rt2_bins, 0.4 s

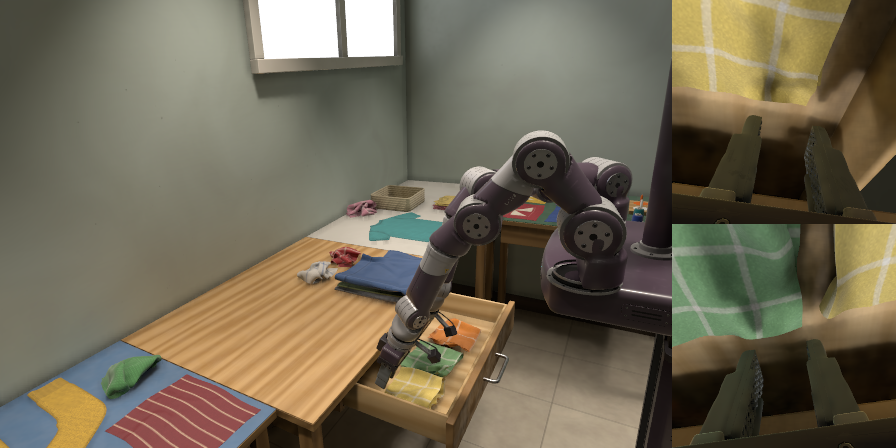R 475 98 743, 37 -1 -93, 0 100 -1, 36. L 472 249 739, 35 0 -94, 1 100 0, 36. Base. Camera 29 1100 1485, 52 -79 -32, -85 -53 -7

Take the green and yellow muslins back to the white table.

0 132 129 109 128 128 128 157 131 128 110 128 128 128 158 128 128 128
